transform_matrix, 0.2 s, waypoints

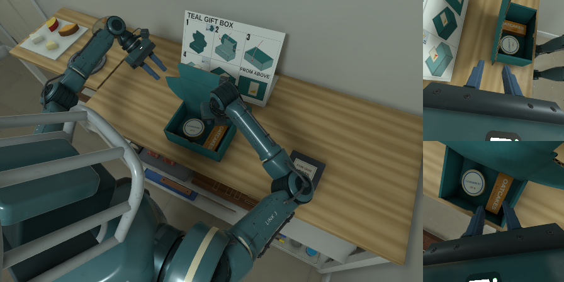R 498 -39 1031, 18 27 -95, 53 -84 -14, 36. L 597 231 1069, -3 -65 -76, -100 6 -1, 36. Base. Camera 55 -288 1778, 42 27 -87, 41 -91 -8
right matrix: 0.830 0.529 0.176 0.498 0.476 -0.836 0.271 -0.039 0.291 -0.141 -0.946 1.031; gripper: 0.036
left matrix: -0.054 -0.998 -0.030 0.597 -0.755 0.061 -0.653 0.231 0.653 -0.013 -0.757 1.069; gripper: 0.036
base: 0.000 0.000 0.000

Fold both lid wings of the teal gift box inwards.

right matrix: 0.739 0.661 0.129 0.491 0.593 -0.730 0.340 -0.090 0.319 -0.175 -0.931 1.042
left matrix: -0.056 -0.998 -0.029 0.597 -0.756 0.062 -0.652 0.231 0.652 -0.015 -0.758 1.069
